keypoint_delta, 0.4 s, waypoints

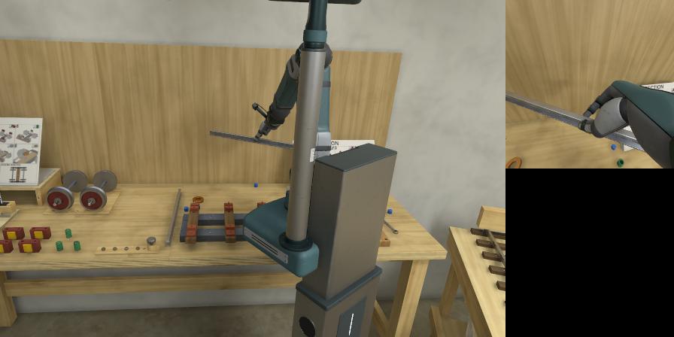R 39 453 1499, -53 81 25, 43 0 90, 1, tips 15 35 124, 16 57 125, 6 45 63. Base. Camera 781, 1 37 93, 100 -4 0

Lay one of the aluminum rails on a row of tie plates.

R500499500502500504499500496t502511497i502490496m500500500 B500500548
